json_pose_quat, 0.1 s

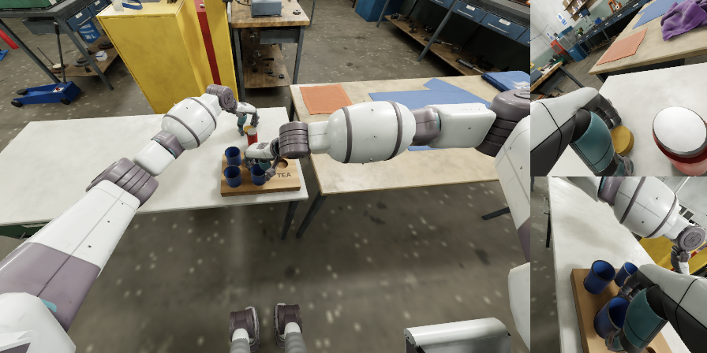R 573 -19 883, 0 0 -100, 71 71 0, 57, tips 21 17 153, 30 97 154, 6 92 154. L 894 14 821, 0 1 -100, -71 70 0, 69, tips 22 -13 153, 30 -103 155, 6 -103 154. Base. Camera 179 -6 1444, 55 -5 -84, -9 -100 0
{"right": {"position": [0.573, -0.019, 0.883], "rotation": [0.003, 0.383, 0.924, -0.001], "gripper": 0.057, "thumb": [0.021, 0.017, 0.153], "index": [0.030, 0.097, 0.154], "middle": [0.006, 0.092, 0.154]}, "left": {"position": [0.894, 0.014, 0.821], "rotation": [0.002, -0.386, 0.922, 0.003], "gripper": 0.069, "thumb": [0.022, -0.013, 0.153], "index": [0.030, -0.103, 0.155], "middle": [0.006, -0.103, 0.154]}, "base": [0.000, 0.000, 0.000]}

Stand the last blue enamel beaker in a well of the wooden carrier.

{"right": {"position": [0.573, -0.019, 0.882], "gripper": 0.058, "thumb": [0.021, 0.016, 0.153], "middle": [0.006, 0.093, 0.154]}, "left": {"gripper": 0.061, "thumb": [0.021, -0.017, 0.153], "index": [0.030, -0.098, 0.155], "middle": [0.006, -0.098, 0.154]}}
